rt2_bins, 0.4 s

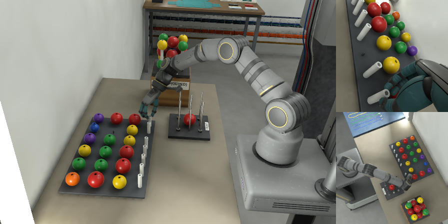R 503 -262 59, 0 0 -100, 76 65 0, 14, tips 13 27 104, 18 53 105, 3 55 105. Base. Camera 396 811 747, 3 -85 -53, -100 -6 4

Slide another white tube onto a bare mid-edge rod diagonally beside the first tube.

0 128 128 128 128 128 128 222 128 127 129 128 127 128 128 124 128 128 128 128
